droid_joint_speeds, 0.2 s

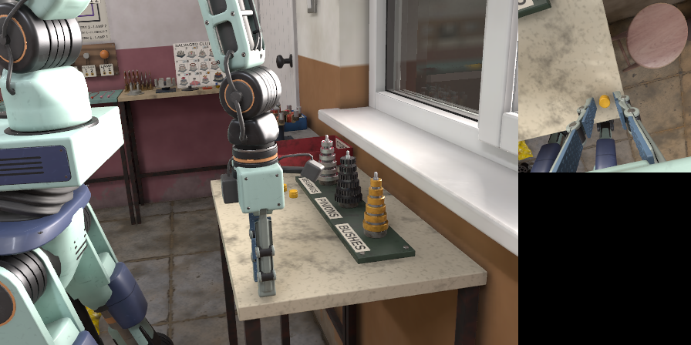R joints 24 42 -1 125 2 13 -35, 373 -154 826, 0 0 -100, 16 -99 0, 35. Torso joints 420. Base. Camera 386 -831 1206, -1 95 -30, 100 -1 -6

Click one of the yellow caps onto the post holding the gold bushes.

[-0.01, 0.02, 0.00, -0.01, 0.00, -0.01, 0.01, 0.94, 0.000, 0.000, 0.000, 0.00]
